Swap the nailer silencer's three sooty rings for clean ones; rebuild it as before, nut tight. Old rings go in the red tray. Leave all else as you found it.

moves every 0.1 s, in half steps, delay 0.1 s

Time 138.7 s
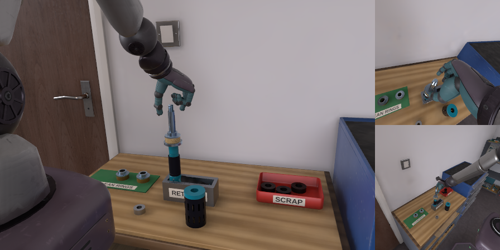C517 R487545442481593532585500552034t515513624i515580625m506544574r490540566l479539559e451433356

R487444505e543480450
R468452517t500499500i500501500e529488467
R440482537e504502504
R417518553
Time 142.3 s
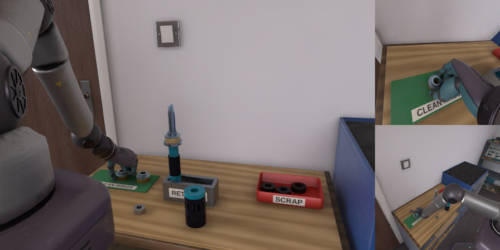C517 R442608474481593532585500552024t516519625i515572626m506544574r490540566l479539559e426484396

Rt500502500i500498500
Rt500506499i501494499m500500499r500500499l500500499
Rt500511498i501490498m500500497r500500497l501500497
Rt500512498i501489498
Rt500513498i501487497m500500497r500500497l501501497
Rm500500497r500500497
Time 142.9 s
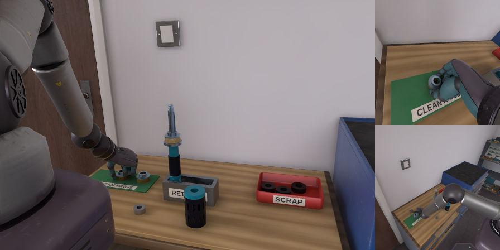C517 R442608474481593532585500552022t515520624i515571626m506544571r490540563l479539557e426484396

Rm500500497r500500497l500500498
Rm500500497r500500497l500500498
Rt500511498i501490498m500500497l500500498
Rt500507499i501493499m500500497r500501498l500501498
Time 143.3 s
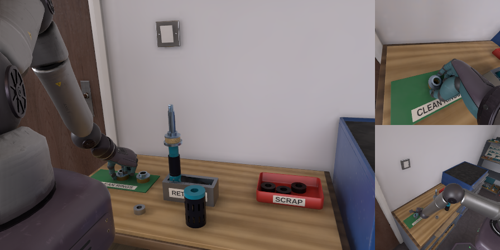C517 R442608474481593532585500552022t515520625i515571625m506544567r490540559l479540554e426484396

R502484496t500506499i501494499m500501498
R502458496m500501500r499502500l500501500
R509422493m500500501l500500501
R515388487
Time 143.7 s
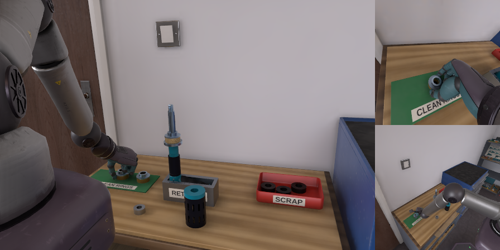C517 R442606474481593532585500552023t515520625i515571626m506545565r490541558l479541553e426483396

R528368480t501507499r500500501e522392454
R537360473t501508499i501492499
R547362466t501509498i501491498m500500499r500500499l500500499
R556366459t501511498i501490498m500500498r500501498l500501498
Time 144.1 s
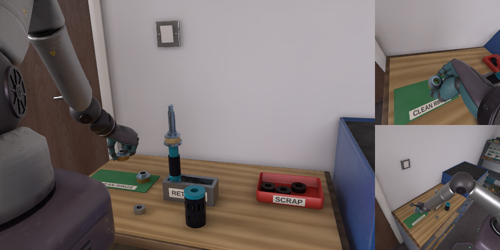C517 R446584471481593532585500552023t515520625i515571626m506544566r490542559l478541553e431462386

R563372454t501512498i501489498m500501498r500501498
R569376450t501513498i501488497r500501498
R573380446
R579384445m500500499
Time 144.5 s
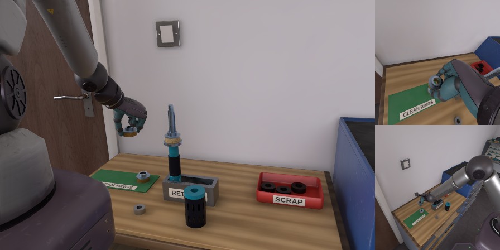C517 R455565465481593532585500552023t515520624i515571626m506545564r490543557l478542552e437449377

R584390441l500500499
R588394438
R592400434
R597406433
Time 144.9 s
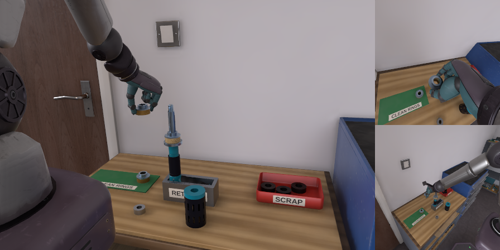C517 R468547456481593532585500552023t515520624i515571625m506545563r490543556l478542551e448436362

R592424436
R582450441500500500500
R560484457
R535516473e498500502
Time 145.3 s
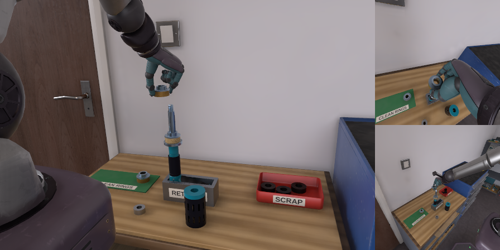C517 R484533444481593532586500552023t515520624i515571625m506545563r490543556l478542551e458429345

R513528487
R503524494
hold
hold
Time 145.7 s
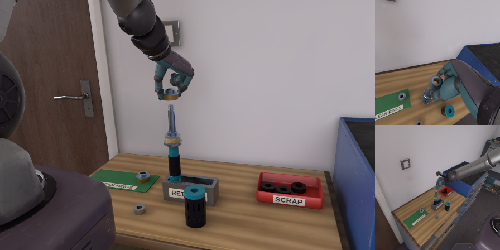C517 R487537443481593532585500552023t515520624i515571625m506545563r490543556l478542551e456429348

hold
hold
R500510500
R500524500
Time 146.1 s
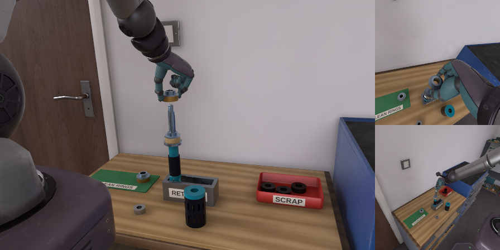C517 R487537442481593532586500552023t515520624i515571625m506545563r490543556l478542551e456429348

R500540500502500500500
R500550498500500500500
R499554494498500502500e488520543
R500546496500500500500e544514522
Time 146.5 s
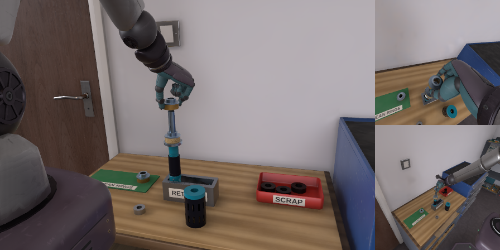C517 R487544443481593532585500552023t515520624i515571625m506545563r490543556l478542551e451432354

R502540496e571512511
R504542498e571518515
R500552500e564526524
R498554500e558528527
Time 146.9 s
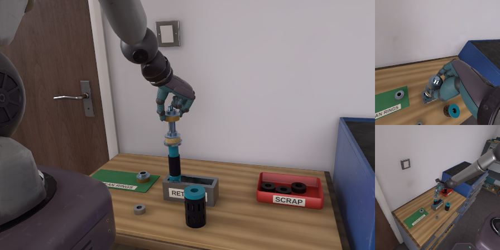C517 R487552442481593532585500552023t515520624i515571625m506545563r490543556l478542551e458434357

R500544500t500511498i502489498
R500528498t500505499i501495499
Rt500499500i500501500
Rt500497500i499503500
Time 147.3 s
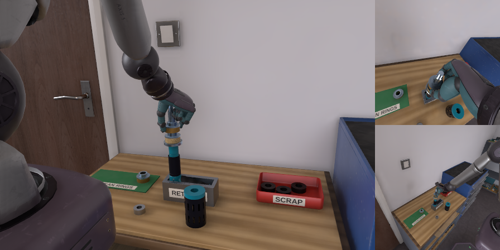C517 R487559443481593532585500552024t515520624i515571625m506545563r490543556l478542551e466438361

Rt501496500i500504500
Rt500493500i500508500m500499504r500499502l500499501
Rt500495500m500498507r500500504l501498505
Rt500498500i500504500m500498507r500499504l501499504
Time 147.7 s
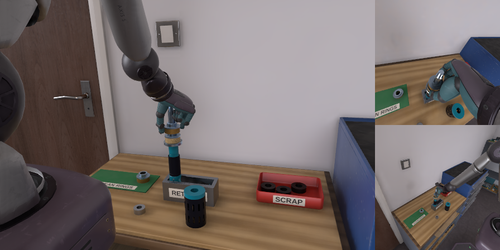C517 R487559443481593532585500552032t515514624i515578625m506544565r490542557l478541551e467439362

Rm500500506r500497504l501498504
Rm500501504r500497504l501498503
Rm500501503r500499505l501499503
hold
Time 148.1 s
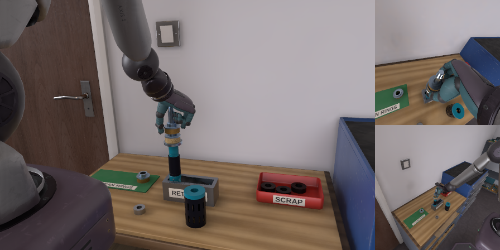C517 R487559443481593532585500552034t515513624i515580625m506544573r490540563l479538557e467439362

Rm500500501
Rl500500501
hold
R500492498
R500470498l500501501
R500448498
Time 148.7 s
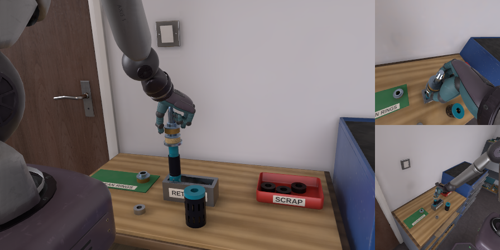C517 R487558443481593532585500552034t515513624i515580625m506544574r490540566l479539559e466438361

R500438496
R500438496
R500442498e434478478
R500440500e457480470
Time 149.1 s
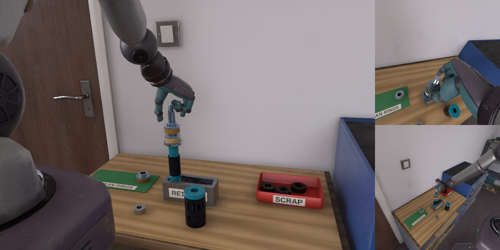C517 R487548443481593532586500552034t515513624i515580625m506544574r490540566l479539560e456433356

R498426504e501476450
R493414505t500499500
R474426520
R450452540
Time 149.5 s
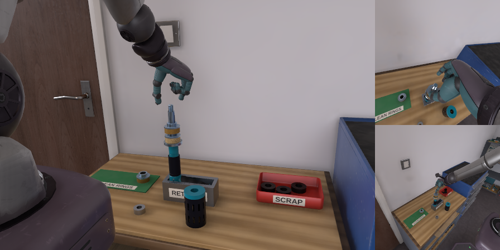C517 R487537444481593533586499552034t515513624i515580625m506544574r490540566l479539560e456430350

R428500560
R419540571
R422574567
R430594562i500501500
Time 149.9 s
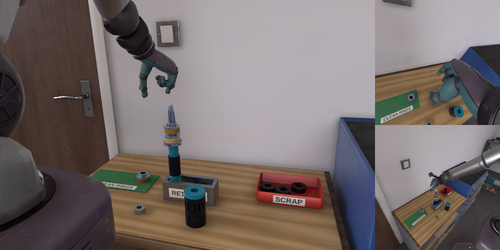C517 R474539455481593532585500552035t515512624i515580625m506544574r490540566l479539560e455433356

R439608553e440564603
R448616545
R456624538
R465628531
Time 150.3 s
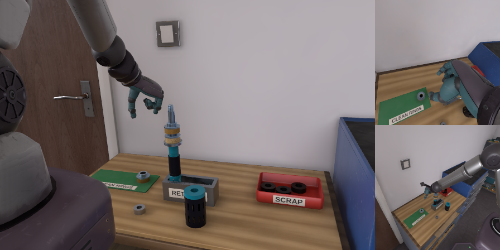C517 R466555463481593532585500552035t515512624i515581625m506544574r490540566l479539560e448441369

R472632522
R478634516
R485634511
R491632507
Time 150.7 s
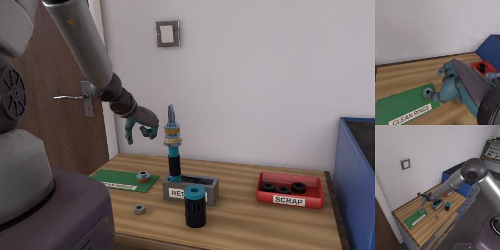C517 R461580467481593532585500552035t515512624i515581625m506544574r490540566l479539560e440459386

R496612504
R498586500
R500550498
hold
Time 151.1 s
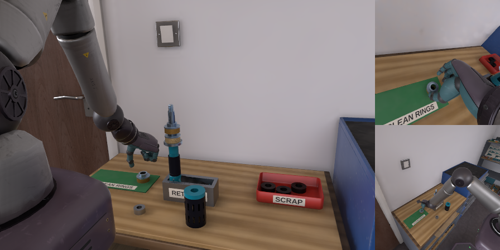C517 R460596468481593532585500552035t515512624i515581625m506544574r490540566l479539560e443471393

R502506498
hold
hold
hold
R502510498
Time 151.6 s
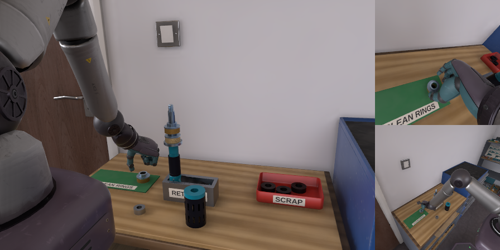C517 R460597468481593532585500552035t515512624i515581625m506544574r490540566l479539560e443472394

R502522498
R502540498
R502548496
R502546496
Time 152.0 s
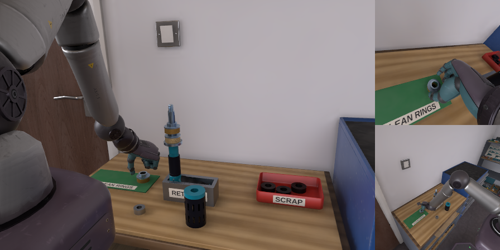C517 R460602468481593532585500552035t515512624i515581625m506544574r490540566l479539560e444475395

R502534496
R500520498
R500508498
hold
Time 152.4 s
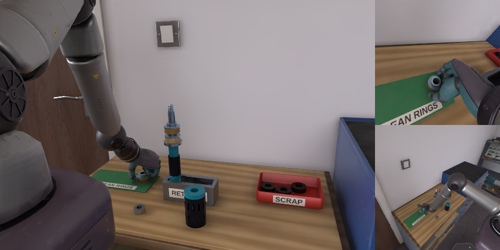C517 R460607468481593532585500552035t515512624i515581625m506544574r490540566l479539560e445481397

Rt500505500i501495500
hold
Rt500505500i500495500
Rt500504500i500495500
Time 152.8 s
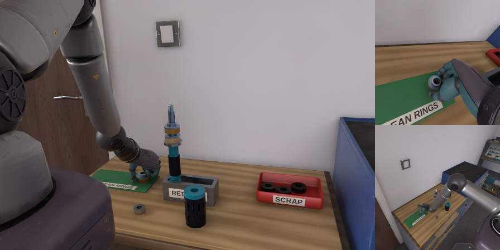C517 R460607468481593532585500552029t515516624i515577625m506544574r490540566l479539560e445481397

Rt500504500i500495500
Rt500504500i500495500
Rt500499500i500495500
Rt500503499i500496499
Rt501508498i501493498m500500498r500500498l500500498
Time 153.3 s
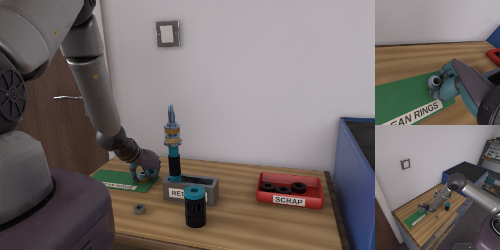C517 R460607468481593532585500552025t515518625i515572626m506544574r490540566l479539560e445481397

Rt501514498i501491498m500500497r500500497l501500497
Rt501512498m500500497r500500497
Ri501490498m500500497r500500497l501501497
Ri501489498m500500497r500500497
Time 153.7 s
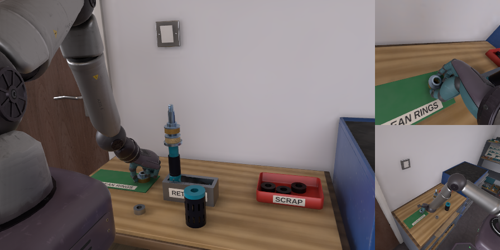C517 R460608468481593532585500552022t515521624i515572625m506544571r490540563l479539557e445481397

Rm500500497r500500497l500500498
Rm500500497r500500497l500500498
hold
Rm500500497r500501497l500501498
hold
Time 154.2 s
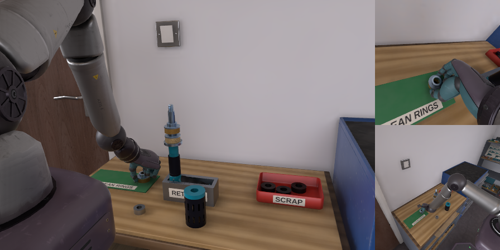C517 R460608468481593532585500552022t515521624i515572625m506544567r490540559l479540554e445481397

R502494498m500500497l500501498
R502474498
R502446496t500510498m500501499r499501499l500501499
R502410496
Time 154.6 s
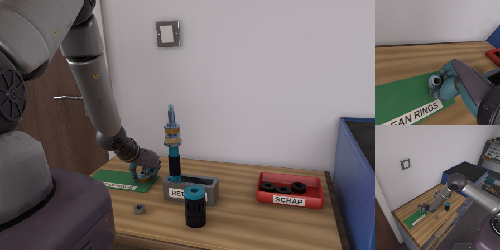C517 R460606468481593532585500552022t515521624i515572625m506544563r490541557l478541551e445478396

R505382492
R507366491r500502499
R511360487
R516360483
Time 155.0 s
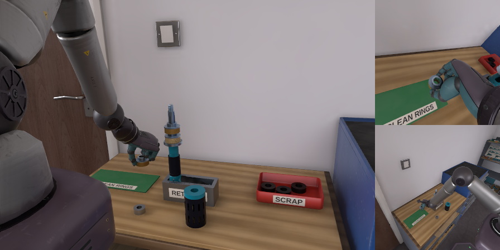C517 R461590467481593532586500552023t515521624i515572625m506545563r490542556l478542551e442467391

R520360480
R524362476
R531364471
R538368463
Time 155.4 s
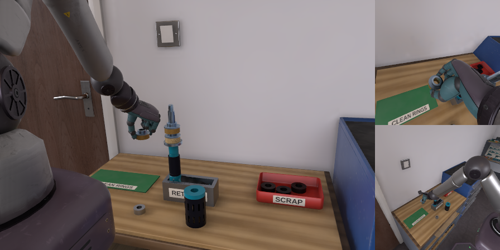C517 R463567465481593532586500552023t515521624i515572625m506545563r490543555l478542551e439451379

R546374456
R553380447
R562388439
R573404430
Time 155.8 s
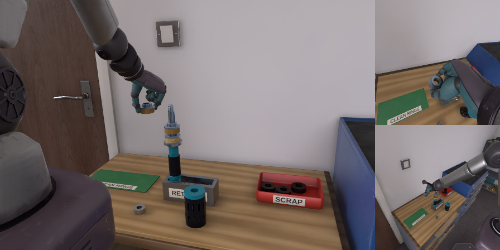C517 R471544458481593533586500552023t515521624i515572625m506545563r490543555l478542551e452434359

R579424423
R577456427
R564486438
R542514460
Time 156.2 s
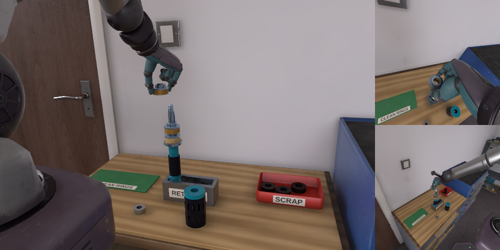C517 R482533447481593532586500552023t515521624i515572625m506545563r490543555l478542551e457429347

R520530480
R507526493
R500516496
R500504496
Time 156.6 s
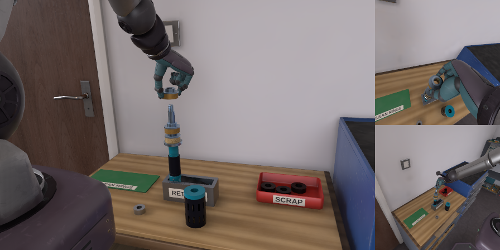C517 R487536443480593532585500552023t515521624i515572625m506545563r490543555l478542551e457429347

hold
hold
hold
R500510500
R500524500t502511499e479510528
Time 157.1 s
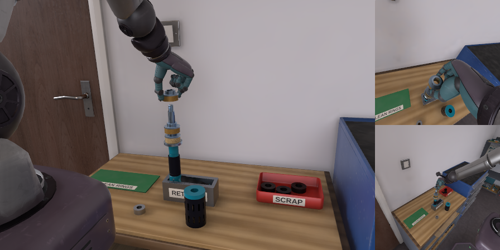C517 R487537443481593532585500552023t515521624i515572625m506545563r490543555l478542551e457429348

R500540500e462516545
R498552498500502502500e432524562
R499556494498502502500e397538575
R498550496e380548577
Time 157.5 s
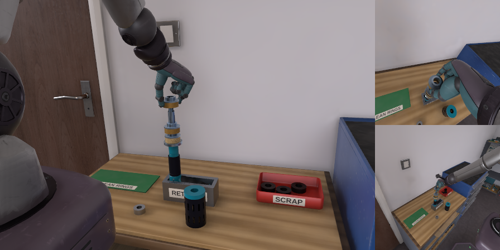C517 R487542443480593532586500552023t515521625i515572625m506545563r490543555l478542551e452431354

R500540498500500498500e387552568
R502530500e413548554
R504524498t501506499i501493499e438540540
R502514498502500500500t500501500i500499500e466526525
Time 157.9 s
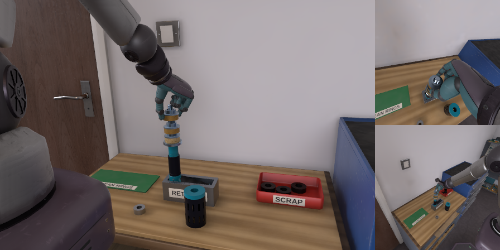C517 R487551443480593532586501552023t515521625i515572625m506545563r490543555l478542551e432441367

Rt500498500i500502500e485514513
R502502496t500496500i500504500
Rt500492500i500507500m500500502r500499501l500499501
Rt500494500m500499505r500499502l500500503
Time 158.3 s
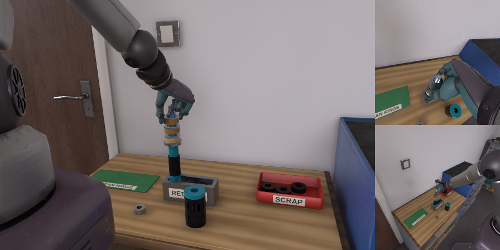C517 R487553443480593532586500552028t515518625i515575625m506545563r490543555l478542551e430442368

Rm500500506r500498506l500499504
Rm500500506r500499504l501498506
Rm500500505r500499507
Rm500499504r500499505l500500502
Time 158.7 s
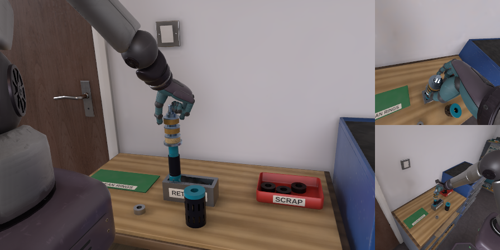C517 R487553443480593532586500552035t515513625i515580625m506544571r490541561l478540557e429443368

Rt500501500r500499503l500500502
Rm500500502r500500502
R500498498m500500501r500500501
Rl501499501
R500496498
R500480496
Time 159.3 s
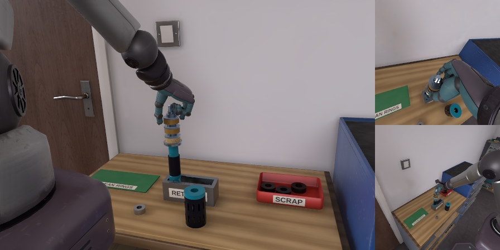C517 R487553443480593532586500552034t515513625i515580625m506543574r490540566l478539559e430442368

R502460496
R502448496e619436425
R504444496e642438415
R504444500e626452421
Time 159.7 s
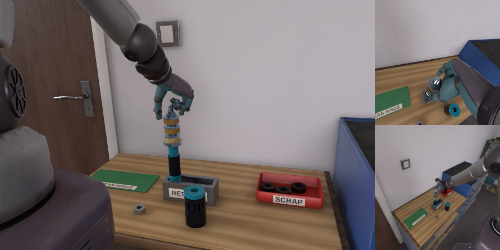C517 R487549443480593532586501551034t515513625i515580625m506543574r490540566l479539560e437437363

R502446500e586470436
R501462492500496498500t500494500i500506500e555482453
R508488475498490498500e525488470
R516514459496484496500e490496495
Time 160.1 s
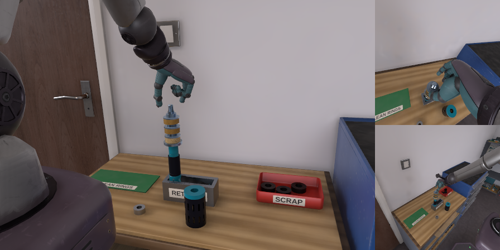C517 R487540443481593532586500552036t515512625i515582625m506543574r490540566l479539560e454431351

R516530455494484497500e450506523
R512534459494484497500e426514539
R509532463496486498500e424520545
R513528465498486496500e440522541
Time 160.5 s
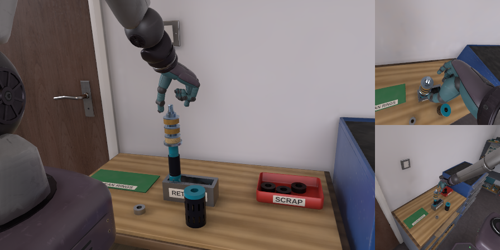C517 R490544436480594528581500559042t515508625i515586625m506543574r490540566l479539560e449431352

R515528465498486496500e460522537
R520540460496482496500
R525564442495476493500
R531588427493468491500
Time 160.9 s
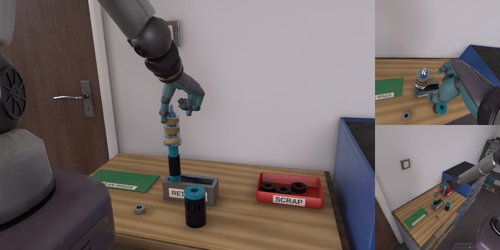C517 R492549431479595525576499565042t515508625i515586625m506543574r490540566l479539560e441434359

R536602419491462489500
R535608421491462489500
R531614427491464491500
R524610440493472493500
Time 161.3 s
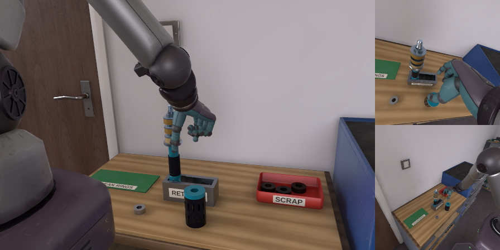C517 R497564419480597516562499579042t515508625i515586625m506543574r490540566l479539560e441445374

R514594461
R506568480
R503538492
hold
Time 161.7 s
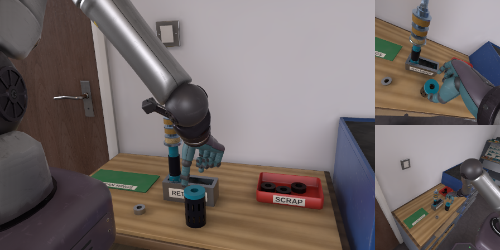C517 R500581411482598510551501586042t515508625i515586625m506543574r490540566l479539560e447460387

hold
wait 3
R498498498
hold
R498498498
